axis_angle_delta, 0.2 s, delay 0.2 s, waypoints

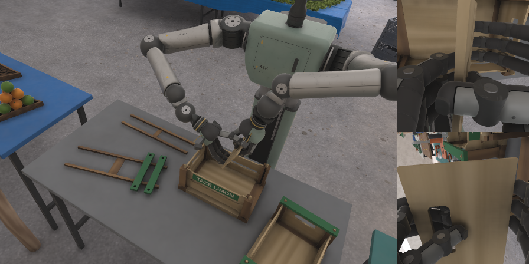R 468 -14 1045, 1 92 -40, -1 -40 -92, 108, tips 0 -66 145, 23 60 146, 0 60 147, -23 60 147. L 445 -2 1056, -1 -27 -96, -2 -96 27, 0, tips 0 11 144, 23 -7 146, 0 -7 146, -23 -6 146. Base. Camera 1181 179 1827, -65 -32 -69, -49 87 6

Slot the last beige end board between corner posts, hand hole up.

right position: -0.1 -0.3 0.0; rotation: -0.88 0.11 -0.46 0.1; gripper: 12.5; thumb: 0.0 -0.9 -0.1; index: 0.0 1.0 0.0; middle: 0.0 1.0 0.0; ring: 0.0 1.0 0.0
left position: 0.0 0.0 0.1; rotation: -0.71 -0.65 0.27 0.3; thumb: 0.0 -2.4 -1.4; index: 0.0 1.4 -0.7; middle: 0.0 1.3 -0.7; ring: 0.0 1.4 -0.7
base: 0.1 -0.1 0.0
